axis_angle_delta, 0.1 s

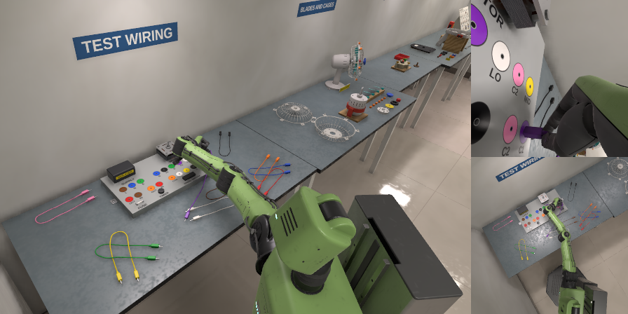R 192 -843 66, -74 -14 -65, 13 -99 8, 0, tips 13 42 123, 16 56 126, 7 45 63, -10 42 57. Base. Camera 289 337 957, -15 -78 -61, -99 12 9

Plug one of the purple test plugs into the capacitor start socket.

position: 0.2 0.2 -0.6; rotation: 0.79 -0.08 0.61 0.7; gripper: 0.0; thumb: 0.5 2.3 -1.1; index: 0.6 -3.0 -1.4; middle: 0.0 0.0 0.0; ring: 0.0 0.0 0.0
base: 0.0 0.0 0.0
